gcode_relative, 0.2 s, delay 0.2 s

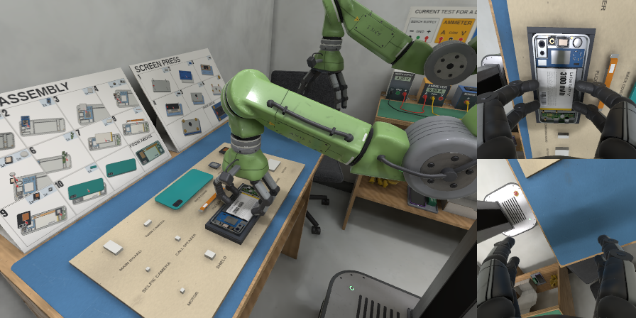R 418 -199 982, 0 2 -100, 93 -37 0, 126, tips 18 -74 147, 18 74 147, -18 74 147, -18 -74 147. L 462 233 852, -1 -1 -100, 100 0 -1, 51, tips 18 34 134, 18 -33 134, -18 -33 134, -18 33 134. Base. Camera 264 616 1239, 42 -74 -53, -87 -49 0

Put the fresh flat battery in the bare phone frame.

T2 G91 G1 X0.3 Y-0.1 Z3.9 A0.0 B0.0 C0.0 S54.0
T2 M100 (index) 0.0 -0.9 0.5
